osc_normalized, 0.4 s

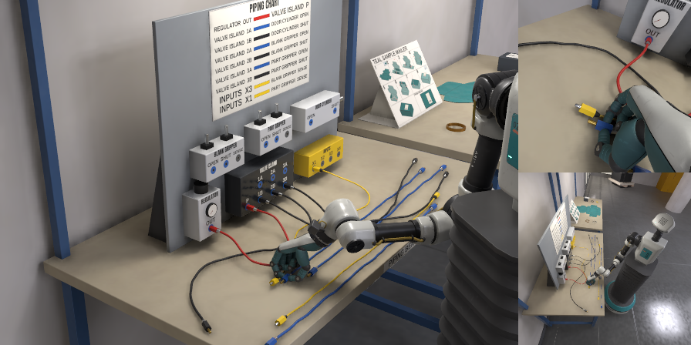R 463 -313 -3, 28 24 -93, 66 -75 0, 1, tips 17 35 106, 19 58 107, 7 44 66, -10 40 58, -21 40 53. Base. Camera 909 1140 963, -23 -89 -40, -97 25 -1

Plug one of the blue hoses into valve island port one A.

[0.005, -0.001, 0.012, -0.001, -0.004, 0.001, 1.00, -0.001, 0.006, -0.009, -0.001, -0.007, -0.007, 0.000, 0.007, -0.014, 0.000, 0.003, -0.006, -0.001, 0.004, -0.007, 0.000, 0.000, 0.000]
